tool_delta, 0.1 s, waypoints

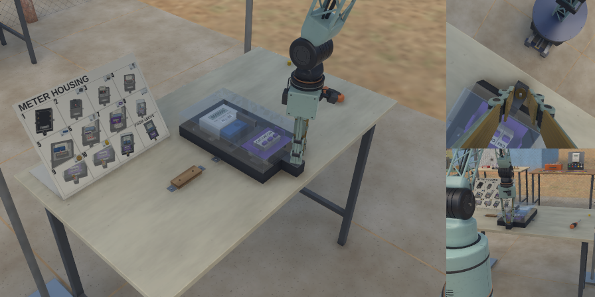R 227 886 1096, 0 100 0, -30 0 -95, 33. Camera 966, 0 62 78, 100 0 0

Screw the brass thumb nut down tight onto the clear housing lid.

R500500500500500442500
